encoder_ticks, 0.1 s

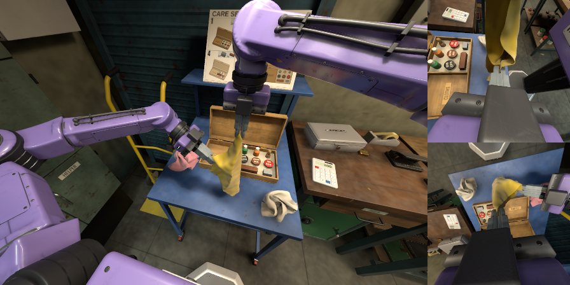R joints 143 4 67 73 3 -115 -84, 439 35 1165, -1 -1 -100, -2 100 -1, 5. L joints 129 64 55 115 -4 -68 -54, 424 113 1040, -13 -81 -57, -99 16 0, 2. Torso joints 692. Base. Camera 129 23 1412, 69 20 -69, 27 -96 0
3672,2097,2808,2882,2079,743,1089,5,3516,2778,2668,3357,1998,1280,1428,2,692,0,0,2048

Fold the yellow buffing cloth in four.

3702,2104,2774,2912,2086,783,1180,0,3562,2780,2656,3364,1968,1258,1487,0,691,0,0,2048
